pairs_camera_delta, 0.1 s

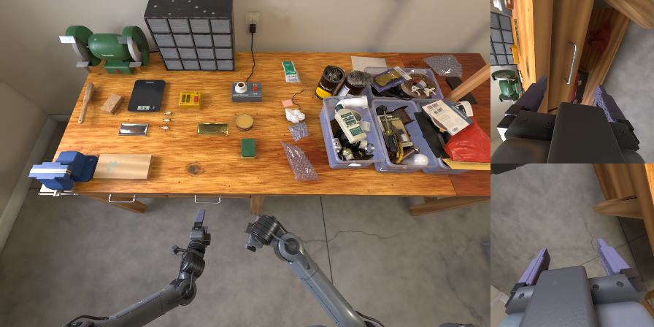R 33 273 790, -13 37 92, 37 -84 39, 94. L -185 251 891, 0 -53 85, 0 85 53, 94. Base. Head -8 67. Camera 1020, 0 -39 -92

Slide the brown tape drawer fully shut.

done
